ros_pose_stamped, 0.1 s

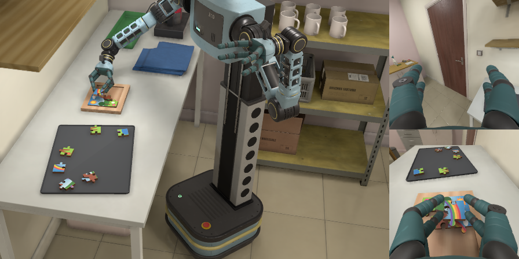R 427 -387 75, 59 64 -49, 74 -68 0, 34, tips 19 -25 131, 19 25 131, -19 28 131, -19 -28 132. L 361 469 627, 99 -8 -7, -9 -99 -12, 112, tips 19 66 131, 19 -66 131, -19 -66 131, -19 66 131. Base. Camera 1234 1504 1381, -47 -65 -60, -83 56 4
right_pose: {position: {x: 0.4270, y: -0.3868, z: 0.0753}, orientation: {x: -0.789, y: -0.347, z: -0.465, w: 0.202}}
right_gripper: {position: 0.0339}
right_thumb: {thumb_x: 0.0186, thumb_y: -0.0252, thumb_z: 0.1312}
right_index: {index_x: 0.0186, index_y: 0.0250, index_z: 0.1311}
right_middle: {middle_x: -0.0186, middle_y: 0.0278, middle_z: 0.1314}
right_ring: {ring_x: -0.0186, ring_y: -0.0278, ring_z: 0.1315}
left_pose: {position: {x: 0.3612, y: 0.4694, z: 0.6274}, orientation: {x: -0.728, y: 0.074, z: -0.681, w: 0.014}}
left_gripper: {position: 0.1117}
left_thumb: {thumb_x: 0.0186, thumb_y: 0.0661, thumb_z: 0.1310}
left_index: {index_x: 0.0186, index_y: -0.0661, index_z: 0.1310}
left_middle: {middle_x: -0.0186, middle_y: -0.0661, middle_z: 0.1310}
left_ring: {ring_x: -0.0186, ring_y: 0.0661, ring_z: 0.1310}
base: {forward: 0.0000, left: 0.0000, turn_left: 0.000}

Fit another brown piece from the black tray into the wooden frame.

right_pose: {position: {x: 0.4144, y: -0.4339, z: 0.0658}, orientation: {x: -0.780, y: -0.368, z: -0.459, w: 0.214}}
right_thumb: {thumb_x: 0.0186, thumb_y: -0.0253, thumb_z: 0.1312}
right_index: {index_x: 0.0186, index_y: 0.0254, index_z: 0.1317}
right_middle: {middle_x: -0.0186, middle_y: 0.0148, middle_z: 0.1284}
right_ring: {ring_x: -0.0186, ring_y: -0.0148, ring_z: 0.1285}
left_pose: {position: {x: 0.3613, y: 0.4691, z: 0.6274}, orientation: {x: -0.728, y: 0.074, z: -0.681, w: 0.014}}
base: {forward: -0.0001, left: 0.0000, turn_left: 0.000}
